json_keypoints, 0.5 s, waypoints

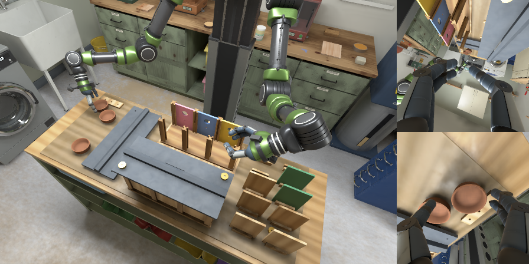R 484 -555 76, -6 6 -100, -75 -66 0, 102, tips 0 -61 146, 12 59 147, -12 59 147. L 635 234 378, -29 -76 -58, 95 -18 -25, 21, tips 0 20 146, 12 -18 146, -12 -19 146. Base. Camera 1062 286 936, -58 -23 -78, -41 91 4
{"right": {"points": [491.2, -562.6, 195.4, 530.1, -514.7, 75.6, 438.3, -595.8, 76.0], "thumb": [0.0, -60.6, 145.5], "index": [11.5, 58.7, 147.0], "middle": [-11.5, 59.1, 146.6]}, "left": {"points": [669.9, 325.0, 448.1, 654.1, 230.4, 373.1, 614.9, 237.7, 383.4], "thumb": [0.0, 19.8, 145.6], "index": [11.5, -18.3, 146.4], "middle": [-11.5, -18.7, 146.5]}, "base": [0.0, 0.0, 0.000]}

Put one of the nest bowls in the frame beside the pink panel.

{"right": {"points": [466.7, -557.7, 195.2, 514.6, -518.5, 75.4, 408.0, -579.5, 75.8], "thumb": [0.0, -60.8, 145.5], "index": [11.5, 59.1, 146.9], "middle": [-11.5, 59.1, 146.5]}, "left": {"points": [669.3, 324.4, 449.2, 654.4, 230.2, 373.5, 615.0, 237.3, 383.7], "thumb": [0.0, 19.7, 145.6], "index": [11.5, -18.7, 146.5], "middle": [-11.5, -17.6, 145.7]}, "base": [0.0, -0.5, 0.000]}
